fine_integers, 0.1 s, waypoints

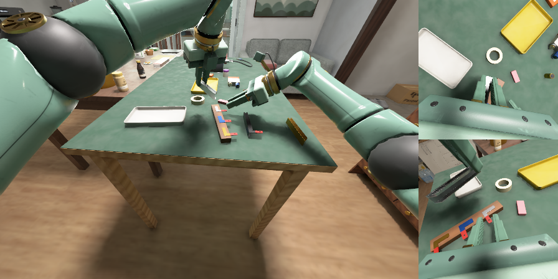R 790 23 52, 8 82 -57, 99 -10 0, 22. L 795 129 118, 34 23 -91, 59 -80 2, 12. Camera 329 15 278, 74 14 -66, 18 -98 0
79035,2313,5172,-17317,-15686,-9135,2161,79469,12932,11846,-28120,-9325,-6207,1172

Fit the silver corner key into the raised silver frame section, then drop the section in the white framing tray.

79174,3127,3464,-17267,-15618,-9267,2161,79464,12919,11893,-28130,-9317,-6230,0
